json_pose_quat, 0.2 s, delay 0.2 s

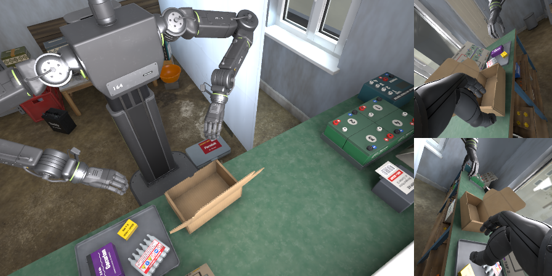R 342 -235 933, 11 15 -98, 58 79 18, 44, tips 13 11 104, 18 67 105, 3 68 105, -11 68 102, -23 69 92. L 351 146 936, 11 -14 -98, -55 82 -18, 44, tips 13 -11 104, 18 -68 105, 3 -67 105, -10 -68 102, -23 -70 92. Base. Camera 872 -189 1616, -56 34 -75, 59 81 -8
{"right": {"position": [0.342, -0.235, 0.933], "rotation": [0.030, 0.309, 0.947, 0.087], "gripper": 0.044, "thumb": [0.013, 0.011, 0.104], "index": [0.018, 0.067, 0.105], "middle": [0.003, 0.068, 0.105], "ring": [-0.011, 0.068, 0.102], "little": [-0.023, 0.069, 0.092]}, "left": {"position": [0.351, 0.146, 0.936], "rotation": [0.030, -0.290, 0.953, -0.083], "gripper": 0.044, "thumb": [0.013, -0.011, 0.104], "index": [0.018, -0.068, 0.105], "middle": [0.003, -0.067, 0.105], "ring": [-0.010, -0.068, 0.102], "little": [-0.023, -0.070, 0.092]}, "base": [0.000, 0.000, 0.000]}

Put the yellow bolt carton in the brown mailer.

{"right": {"position": [0.353, -0.230, 0.931], "rotation": [0.025, 0.309, 0.947, 0.082], "index": [0.018, 0.068, 0.105]}, "left": {"position": [0.361, 0.151, 0.931], "rotation": [0.024, -0.290, 0.953, -0.084], "thumb": [0.012, -0.011, 0.104], "index": [0.017, -0.068, 0.105], "middle": [0.003, -0.068, 0.105], "ring": [-0.010, -0.069, 0.102]}, "base": [0.001, 0.001, -0.001]}
